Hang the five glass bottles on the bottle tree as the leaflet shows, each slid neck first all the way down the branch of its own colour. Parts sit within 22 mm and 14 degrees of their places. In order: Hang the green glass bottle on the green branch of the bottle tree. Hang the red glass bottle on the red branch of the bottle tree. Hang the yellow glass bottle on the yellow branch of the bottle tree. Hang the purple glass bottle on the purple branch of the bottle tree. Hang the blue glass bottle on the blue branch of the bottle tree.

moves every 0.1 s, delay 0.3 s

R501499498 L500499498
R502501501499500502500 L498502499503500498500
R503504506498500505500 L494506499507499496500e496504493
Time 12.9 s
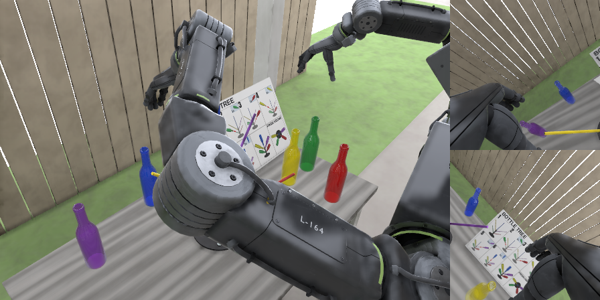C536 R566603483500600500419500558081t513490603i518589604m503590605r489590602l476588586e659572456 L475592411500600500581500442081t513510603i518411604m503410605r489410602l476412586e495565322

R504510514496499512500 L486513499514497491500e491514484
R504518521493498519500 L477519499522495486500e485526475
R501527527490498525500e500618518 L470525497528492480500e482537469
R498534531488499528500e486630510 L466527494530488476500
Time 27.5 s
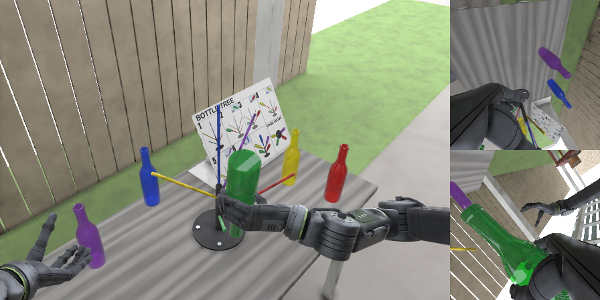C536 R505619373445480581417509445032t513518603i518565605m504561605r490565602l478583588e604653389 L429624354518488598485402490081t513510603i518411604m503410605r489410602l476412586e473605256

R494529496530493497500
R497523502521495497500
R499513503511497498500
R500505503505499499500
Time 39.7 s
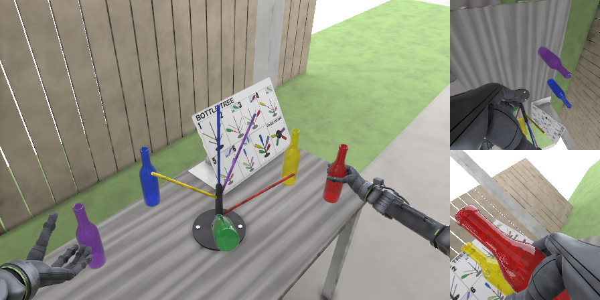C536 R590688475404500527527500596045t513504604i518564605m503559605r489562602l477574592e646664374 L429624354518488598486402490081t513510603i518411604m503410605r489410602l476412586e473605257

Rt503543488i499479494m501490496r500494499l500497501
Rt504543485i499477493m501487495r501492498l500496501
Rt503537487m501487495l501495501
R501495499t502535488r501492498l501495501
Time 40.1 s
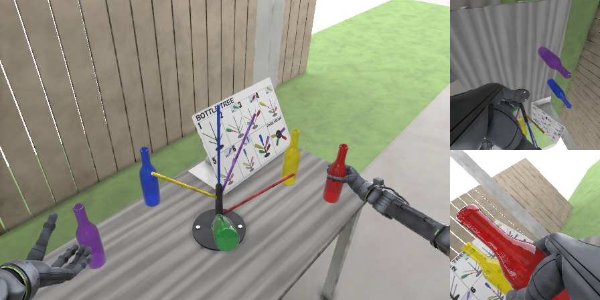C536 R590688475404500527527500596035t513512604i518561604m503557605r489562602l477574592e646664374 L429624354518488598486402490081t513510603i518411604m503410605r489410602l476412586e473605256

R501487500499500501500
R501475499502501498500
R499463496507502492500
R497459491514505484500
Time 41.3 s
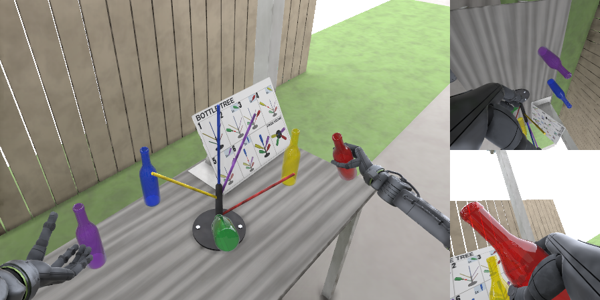C536 R589667470415528544529454584030t514516603i516560604m504555604r490560602l477571592e654665365 L429624354518488598486402490081t513510603i518411604m503410605r489410602l476412586e473605257

R496465477526512469500e508498495
R495467476525512470500e509497498
R494468475525512470500t499535488m500489495l501498500e509495500
R493470475525512469500e509494503
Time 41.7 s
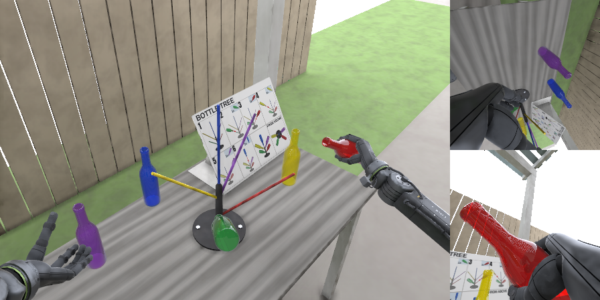C536 R588654463439540568513420559030t514516603i517560604m504555604r490560602l477571592e656667361 L429624354518488598486402490081t513510603i518411604m503410605r489410602l476412586e473605257

R492471475525513469500e508493505
R490474475525513469500e506493507
R488478474525513469500r500493498l501497500e504494508
R483484475524512469500
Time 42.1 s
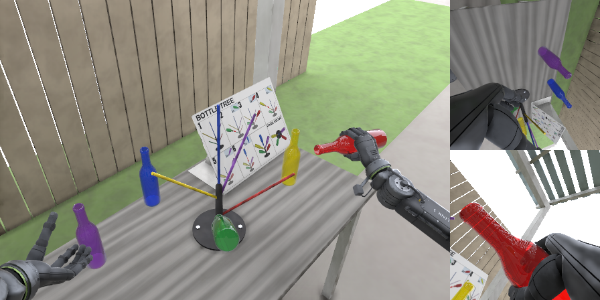C536 R587644456462537585491407536030t513516603i516560604m504555604r490560602l477571592e659665360 L429624354518488598486402490081t513510603i518411604m503410605r489410602l476412586e473605257

R478491475522511469500
R477498479519510473500
R480501484514507480500l500497500
R486502489509504487500
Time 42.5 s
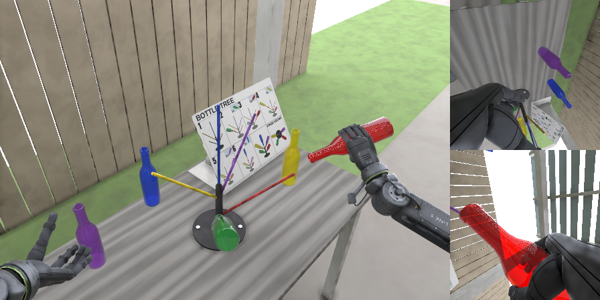C536 R582635447490516598455411511030t513516603i516560604m504555604r489559601l478570591e661663362 L429624354518488598486402490081t513510603i518411604m503410605r489410602l476412586e473605257

R493501494
Rl500496500
hold
hold
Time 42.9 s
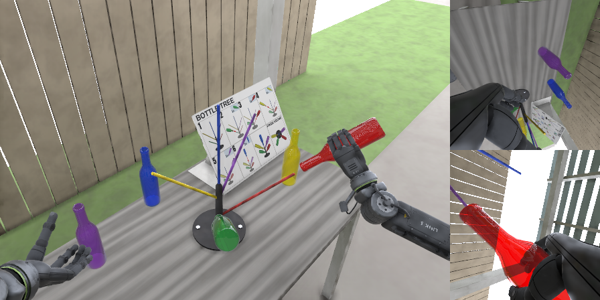C536 R576635442501501600436423502029t513516603i516560604m504555604r489559601l477569591e658664364 L429624354518488598485402490081t513510603i518411604m503410605r489410602l476412586e473605257

R496505500500500498500
R491510500t499535488i501479494r501493499l500496501
R488512500499500498500
R488511500
R487511499i500480495r501492498l500497500
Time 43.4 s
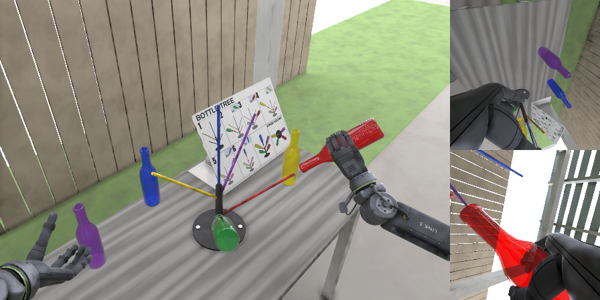C536 R575635442501501600435424501029t513516603i516560604m504555604r489559601l477568591e657664364 L429624354518488598486402490081t513510603i518411604m503410605r489410602l476412586e473605257

R485512499
R480516499
R476520500i499481495l499496501
R469526500
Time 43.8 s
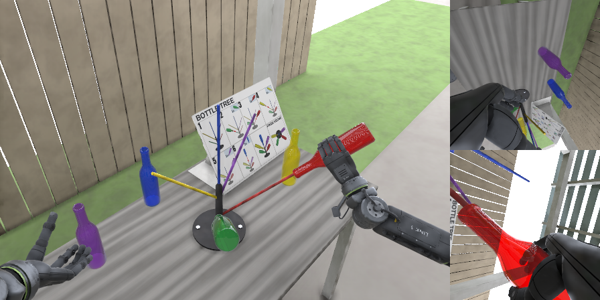C536 R571640442501501600434425502030t513515603i518559604m504555604r490559602l478568591e653666364 L429624354518488598485402490081t513510603i518411604m503410605r489410602l476412586e473605257

R464530500
R461533499500499500500
R460535499500499501500t501536489l498497500
R461536499
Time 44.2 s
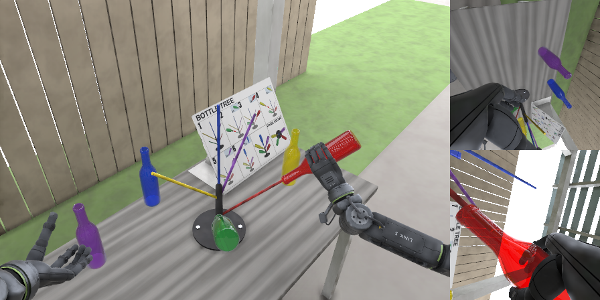C536 R564646442501501600434425502030t512515603i519559604m504555604r490559602l478568591e646669364 L429624354518488598486402490081t513510603i518411604m503410605r489410602l476412586e473605257

R462536499499500502500
R462536499499500502500l499496501
R463536499499499502500
R468530499500499502500
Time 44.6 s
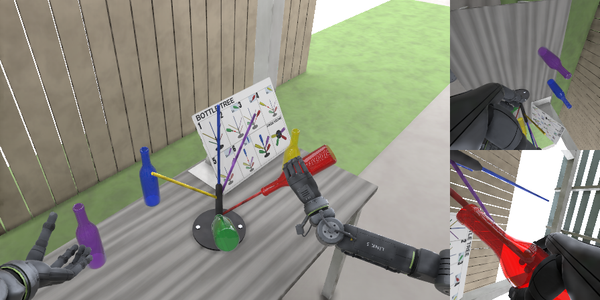C536 R549659443501501600435424501030t512515603i519559604m504555604r490559602l477568591e633672366 L429624354518488598486402490081t513510603i518411604m503410605r489410602l476412586e473605256

R475524500
R484516500
R490510500499500500500
R496505500
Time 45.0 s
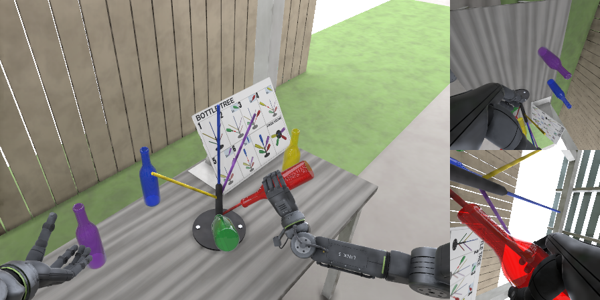C536 R535671443501500600437422501030t513515603i518559604m504554604r490558602l477568592e618671368 L429624354518488598485402490081t513510603i518411604m503410605r489410602l476412586e473605256

hold
R501501500
hold
Rm500490496l499498500
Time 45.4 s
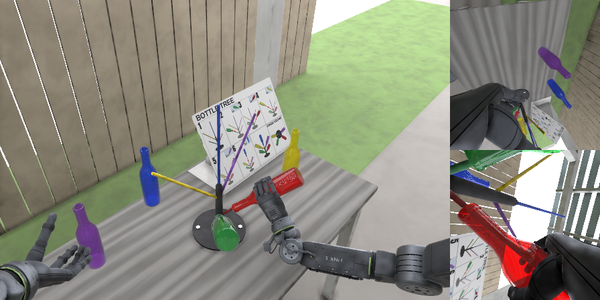C536 R530676443501501600438422501030t514515603i518559604m504554604r490558602l477568592e611670368 L429624354518488598485402490081t513510603i518411604m503410605r489410602l476412586e473605256

hold
Rt499519496i500490498m500495498r500496499l500499500
R502501500t501500500i500499500m501500500r500499500l500500501
Rt500499500i500501500m500501500r500501500l500501500
R502501499t499499500i500501500m500502500r500502500l500502500
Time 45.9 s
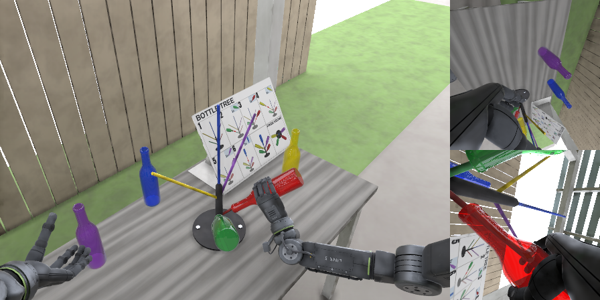C536 R530676443501501600438422501030t514515603i518559604m504554604r490558602l477568591e611670368 L429624354518488598485402490081t513510603i518411604m503410605r489410602l476412586e473605256

Rt498500500i500501500m500502500r500503500l500503500
R503501499t498499500i500501500m500503500r500503500l500503500
Rt498492501i500508501m500514500r500512500l500507499
R502500499t498485501i500517501m500523500r500515500l500510497
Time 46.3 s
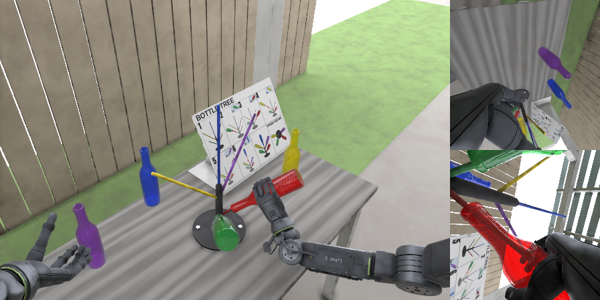C536 R531677443501501600438422501035t515512603i518562604m504556605r490559602l477569592e611670368 L429624354518488598485402490081t513510603i518411604m503410605r489410602l476412586e473605256

Rt499482501i500523500m500522501r500520500l499514495
Rt500484499i499520498m500521500r500518500l499513494
Rt500491499i499510499l499508496
Rr500507500
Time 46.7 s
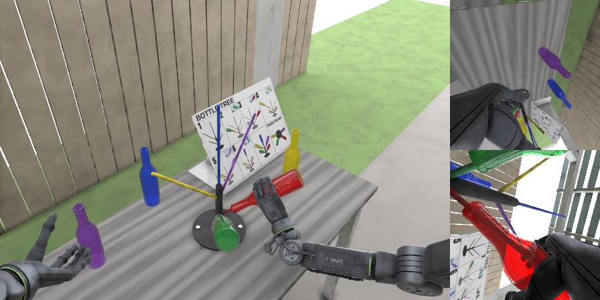C536 R531677442501501600437422502052t513505604i518571605m504569605r490570602l477576591e611670368 L429624354518488598485402490081t513510603i518411604m503410605r489410602l476412586e473605256

Rr500504500l500501500
R501500499
R502500491
R502499480
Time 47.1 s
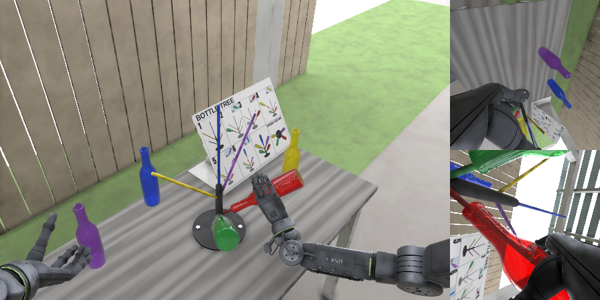C536 R531677442501501600437422501081t513490603i517589604m504588605r490587602l476587586e611670368 L429624354518488598485402490081t513510603i518411604m503410605r489410602l476412586e473605256

R501499461
R502498446
R514499439495499504500
R530500443487498508500
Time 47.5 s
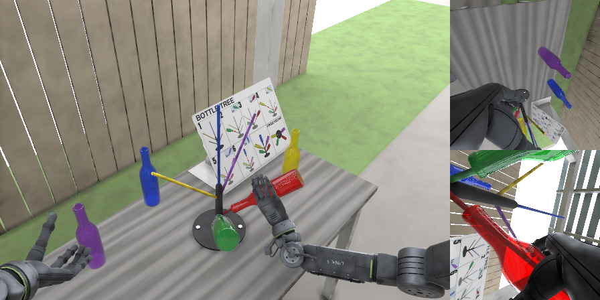C536 R531677441501501600437422501081t513489603i517589604m504589605r490590602l476588586e612671366 L429624354518488598485402490081t513510603i518411604m503410605r489410602l476412586e473605256

R549502454479498513500
R562504466473498516500
R571507482470498518500
R576510497469498519500
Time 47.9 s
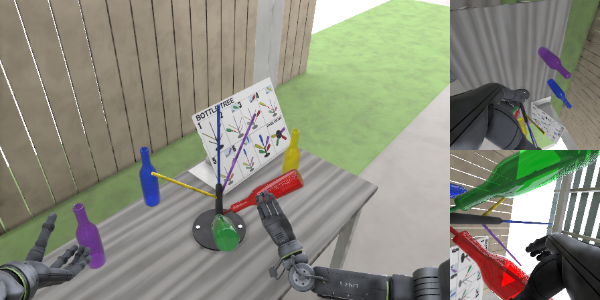C536 R534677420499507600440420506081t513489603i517589604m504589605r490590602l476588586e621676355 L429624354518488598485402490081t513510603i518411604m503410605r489410602l476412586e473605256

R578512508470498520500
R578513514472498520500
R577513518473499520500
R577513519474499520500
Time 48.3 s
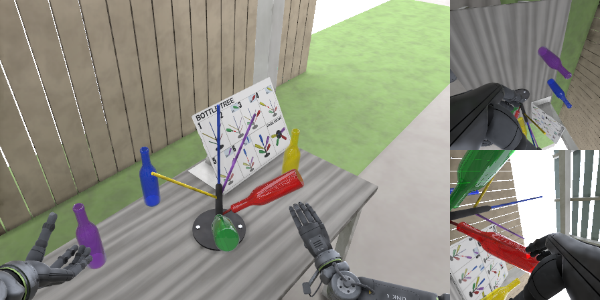C536 R556681412491540591456416532081t513489603i517589604m504589605r490590602l476588586e643676343 L429624354519488597485402490081t513510603i518411604m503410605r489410602l476412586e473605257

R575512519475499520500
R571511517477500519500
R557508514481500516500
R541505510487501511500
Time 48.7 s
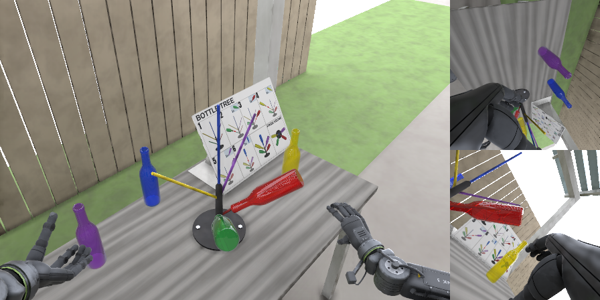C536 R579686415479561576472422556081t513489603i517589604m504589605r490590602l476588586e667665341 L429624354519488598485402490081t513510603i518411604m503410605r489410602l476412586e473605257

R524502506493501506500e513485500
hold
hold
hold
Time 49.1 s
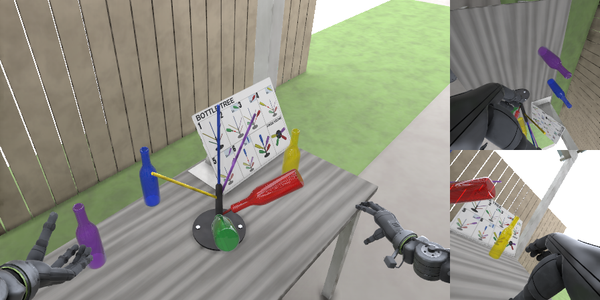C536 R602690420462573557488435575081t513489603i517589604m504589605r490590602l476588586e682651339 L429624354518488598486402490081t513510603i518411604m503410605r489410602l476412586e473605257

hold
hold
B506500500
B517500500
B530501501
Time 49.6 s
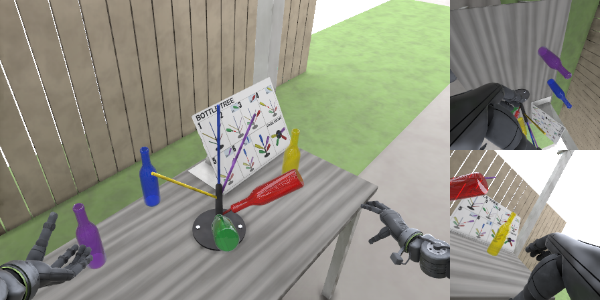C536 R604690421461574555490437577081t513489603i517589604m504589605r490590602l476588586e684649339 L429624354518488598486402490081t513510603i518411604m503410605r489410602l476412586e473605257

B540501501
B548501501
B554501500
B556501500
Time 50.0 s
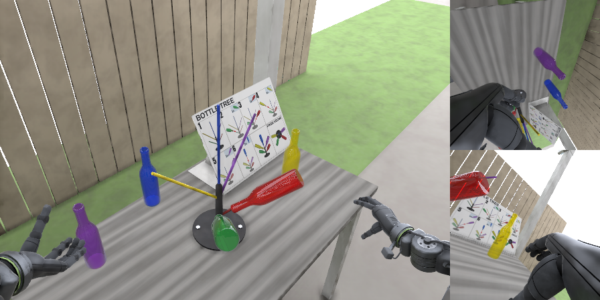C536 R598690426461573555490437577081t513489603i517589604m504589605r490590602l476588586e679650344 L423623359518488598486401490081t513510603i518411604m503410605r489410602l476412586e468605261

B555501501
B551501501
B545501501
B536500500
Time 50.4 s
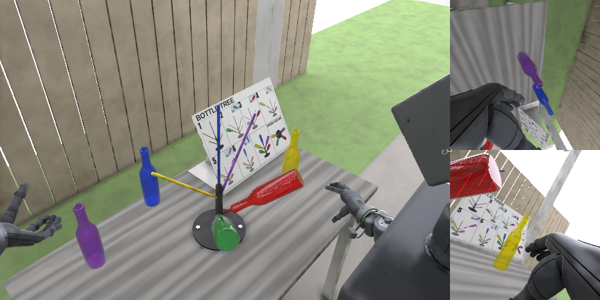C536 R583690440461574555489437577081t513489603i517589604m504589605r490590602l476588586e662650359 L408624374518488598485402490081t513510603i518411604m503410605r489410602l476412586e452605276

B525500500
B512500500
hold
hold
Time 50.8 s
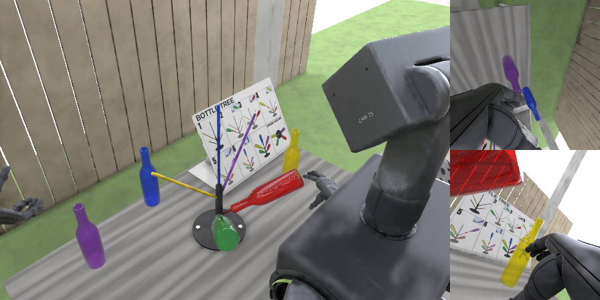C536 R568690454461574555489437577081t513489603i517589604m504589605r490590602l476588586e648649372 L393624387518488598485402491081t513510603i518411604m503410605r489410602l476412586e438605289

hold
hold
hold
hold
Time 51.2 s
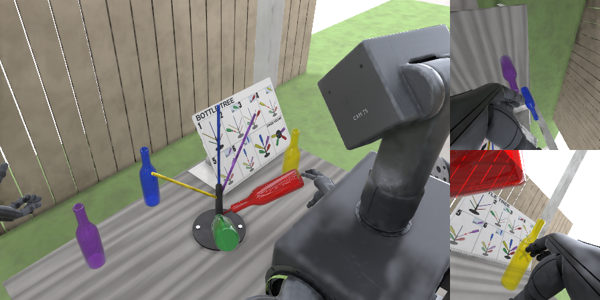C536 R567690455461573555489437577081t513489603i517589604m504589605r490590602l476588586e646649374 L392623388518488598486402490081t513510603i518411604m503410605r489410602l476412586e436605291

hold
R504499504498500504500
R507499510494501509500
R513500521489501517500
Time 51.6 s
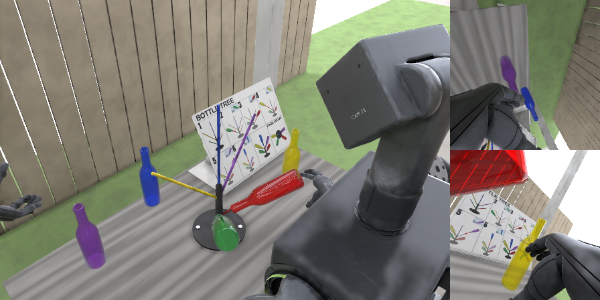C536 R566690456461574555489437577081t513489603i517589604m504589605r490590602l476588586e646649375 L391624389518488598485402490081t513510603i518411604m503410605r489410602l476412586e436605291

R519500529484502524500
R524499534481502530500
R527498536481502534500
R526497537482502536500
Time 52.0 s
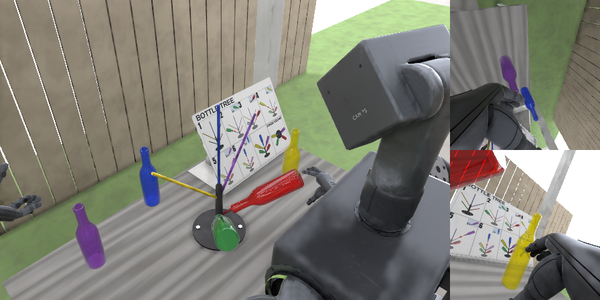C536 R568690459454573551495441580081t513489603i517589604m504589605r490590602l476588586e646649375 L391624388518488598486402490081t513510603i518411604m503410605r489410602l476412586e436605291

R522497538484501537500
R516498539486500538500
R509499539488500539500
R501499536490499539500e458532521
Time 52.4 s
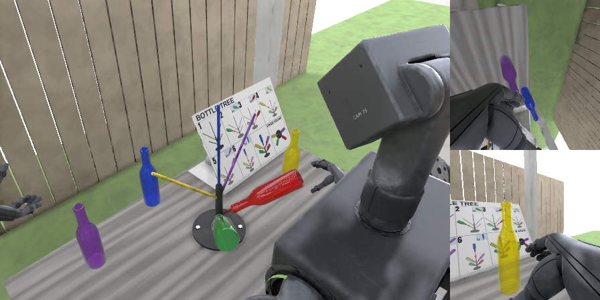C536 R576689472426557536518465592081t513489603i517589604m504589605r490590602l476588586e644652375 L391624388518488598486402490081t513510603i518411604m503410605r489410602l476412586e436605291

R494500532492499536500e456528524
R489500525494499529500e462521522
R488500517496499520500e472513517
R491499509498500511500
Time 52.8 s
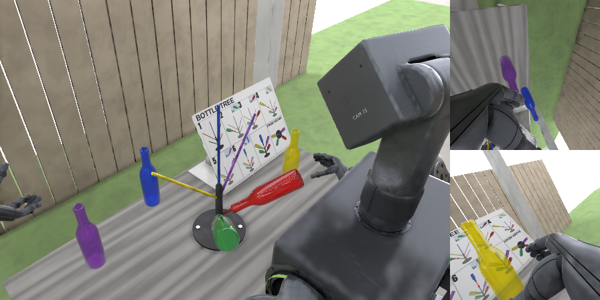C536 R579688485407521529527489596081t513489603i517589604m504589605r490590602l476588586e633662380 L391624389518488598486402490081t513510603i518411604m503410605r489410602l476412586e436605291

hold
hold
R501500499500500500500
hold
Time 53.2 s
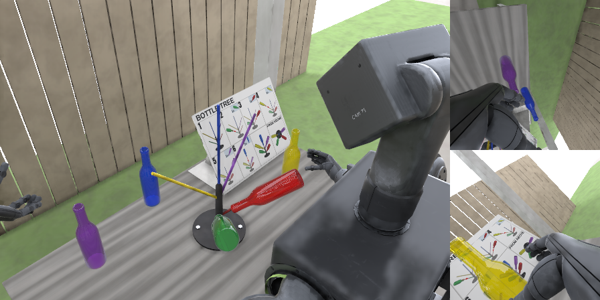C536 R575687491404500527527500596081t513489603i517589604m504589605r490590602l476588586e622667387 L391624389518488598486402490081t513510603i518411604m503410605r489410602l476412586e436605291

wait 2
R485499504t500505501i500491501m500494500r500495500l500496502
R470499508
R459499511t500505501i500492501m500494500l500497502
R458500510t500507500i500494500m500494500r500496500
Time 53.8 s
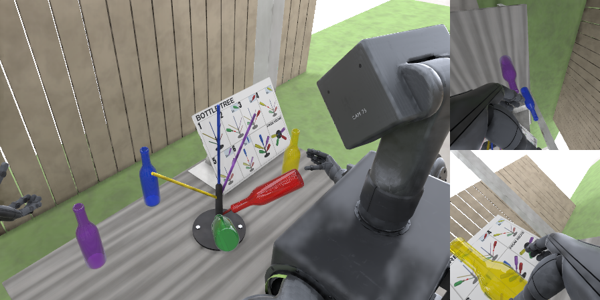C536 R575688491404500527527500596081t513489603i517589604m504589605r490590602l476588586e622668387 L391624388518488598486402490081t513510603i518411604m503410605r489410602l476412586e436605291

R465500508t500506500i500494500m500494500r500496500
R474499506t500505500i500495500m500494500r500496500l500497501
R483499504t500505500i500494500m500495500r500496500l500496502
R489499502t500506500i500494500m500495500r500496500l500497501
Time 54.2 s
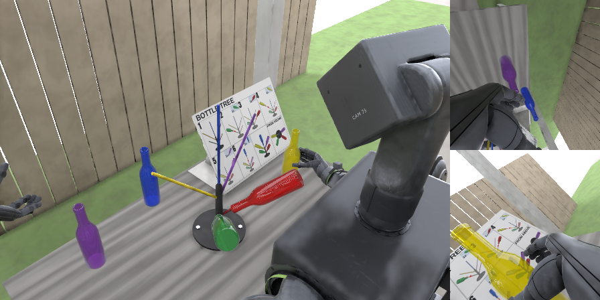C536 R563688495404500527527500596073t513496604i517579605m504582605r490585602l476585587e616670391 L391624389518488598486402490081t513510603i518411604m503410605r489410602l476412586e436605291

R494499501t500506500i500494500m500495500r500496500
Rt500505500i500495500m500495500r500496500l500498501
Rt500505500i500495500m499495500r500496500l500496502
Rt500505500i501495500m499495500r500495500l500493503
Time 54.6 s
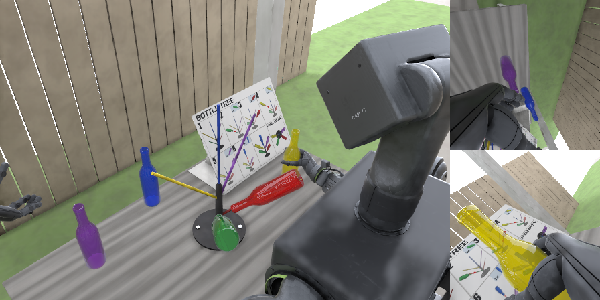C536 R555688497404500527527500596058t513503604i517572605m504576605r490579602l476581589e612670394 L391624388518488598486402490081t513510603i518411604m503410605r489410602l476412586e436605291

Rt499500500i501495500m500495500r500496500l500503499
Rt500499500i500495500m500495500r500495500
Ri500495500m500495500r500495500
Ri500496500m500495500r500495500
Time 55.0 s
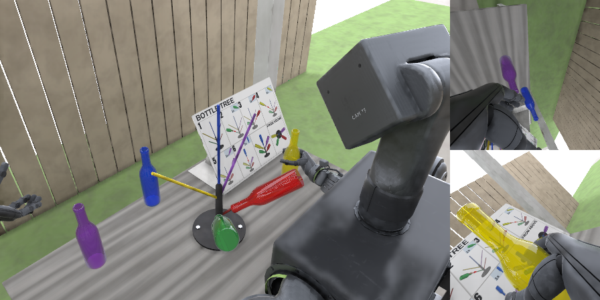C536 R555688497404500527527500596048t513507604i517566605m503570605r490574602l476579590e611670394 L391624388518488598486402490081t513510603i518411604m503410605r489410602l476412586e436605291

Ri500501500m500495500r500495500
Rm500495500r500495500
Rm500495500r500495500
Rm500495500r500495500
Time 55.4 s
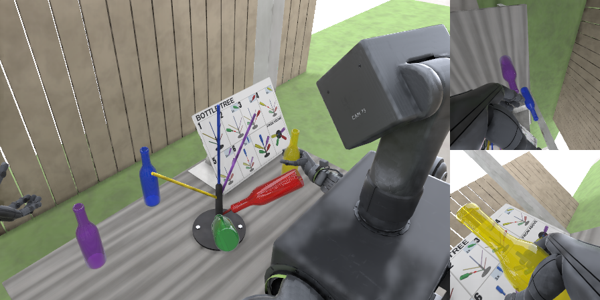C536 R555688497404500527527500596045t513505604i518561605m503563605r490569602l476582589e611671394 L391624388518488598486402490081t513510603i518411604m503410605r489410602l476412586e436605291

Rm500495500r500495500
Rm500495500r500495500
Rm500495500r500495500
Rm500495500r500495500
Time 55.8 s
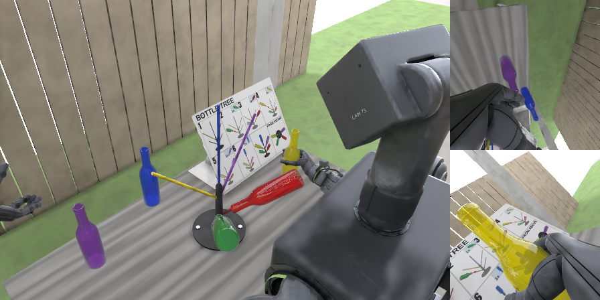C536 R555688497404500527527500596043t513505604i518562605m503557605r490563602l477582589e611671394 L391624388518488598486402490081t513510603i518411604m503410605r489410602l476412586e436605291

Rt500502500m500499500r499494500l500499500
Rt501520498i500491498m500497498
Rt502538492i499482496m501493496r500495498l500498501
Rt504548483i499477492m501488494r501492497l500497501
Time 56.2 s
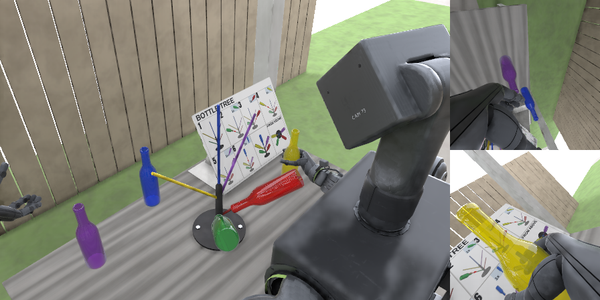C536 R555688497404500527527500596040t513505604i518563605m503553605r490557602l477582589e611670394 L391624388518488598486402490081t513510603i518411604m503410605r489410602l476412586e436605291

R501495500t503541485i499480493m501487494r501491497l500496502
R502487500499500500500t502536487r501492497l500497501
R500471499501499500500t501534489i500482495l501492502
R495451495506496498500r501492497l501493502
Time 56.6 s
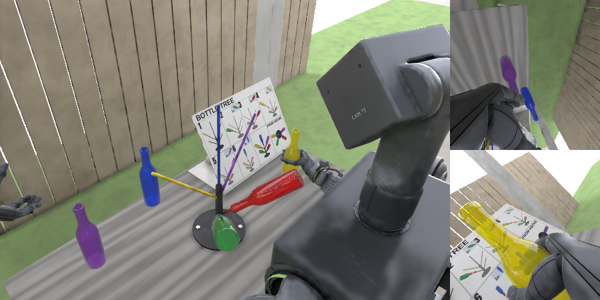C536 R555688497404500527527500596028t514514603i517558604m504552605r489555602l476581590e611671394 L391624388518488598486402490081t513510603i518411604m503410605r489410602l476412586e436605291

R488437490514492496500
R482429485522488494500
R478427481528485493500t501536487l500499500
R476426479531484492500
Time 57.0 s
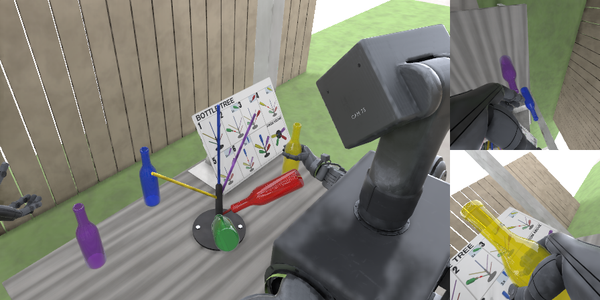C536 R554680497404500526526498596025t515516602i517557603m504551604r490554602l477574592e617668395 L391624389518488598486402490081t513510603i518411604m503410605r489410602l476412586e436605291

R476426478531485492500
R475427477530486492500
R473428476529487493500t500535488e503482526
R470429475529487493500
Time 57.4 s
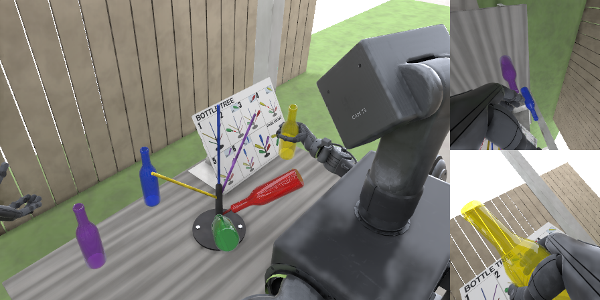C536 R547655491401504512510469594025t515516602i517557603m504551604r490554602l477574592e623663399 L391624389518488598486402490081t513510603i518411604m503410605r489410602l476412586e436605291

R467432474530488494500
R463435472531488493500
R458439470532489493500
R454443467532489493500
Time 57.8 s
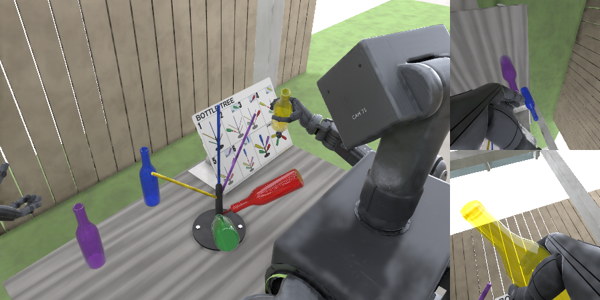C536 R537631483401512498491438578025t514516602i517557603m504551604r490554602l477574591e625656407 L391624389518488598486402490081t513510603i518411604m503410605r489410602l476412586e436605291

R450448465533489494500e472474539
R448453463534490494500e467473538
R445457461535490493500t499536488i500483496l501500500e462471537
R444461459536491493500e459467536
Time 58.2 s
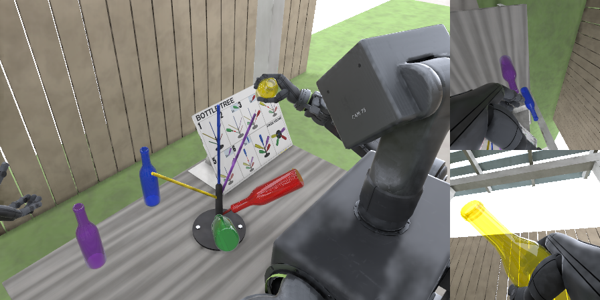C536 R523611473403523491476416548025t514516602i517557603m504551604r490554602l477574591e622647420 L391624389518488598486402490081t513510603i518411604m503410605r489410602l476412586e436605291

R443465456536491492500e454466533
R443470454537491491500e449466529
R442475451538491490500e444465524
R442481449540492489500l500501500e440464519
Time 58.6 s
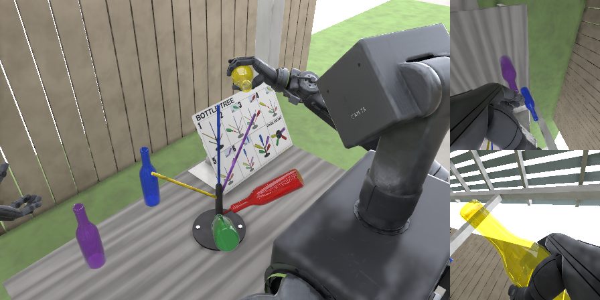C536 R503596461407535491464407508025t514516602i517557603m504551604r490554602l477574591e610637433 L391624389518488598486402490081t513510603i518411604m503410605r489410602l476412586e436605291

R442487448541492488500
R444493447541493488500
R447499447541494487500
R450504447541494487500
